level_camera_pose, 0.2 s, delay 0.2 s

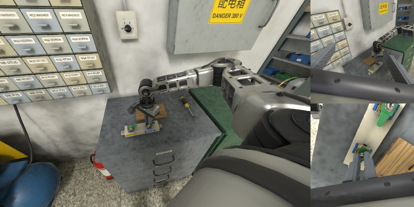R -36 434 368, 0 100 0, -79 0 62, 10. L -379 -14 -6, 50 7 86, 79 37 -49, 110. Base. Head -37 40. Camera 498, 0 64 77, 100 0 0
R491608342500600500421500562010 L405496248550507586579537451110 B500500500 E500500

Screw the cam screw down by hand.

R491609342500600500500500600000 L405497248
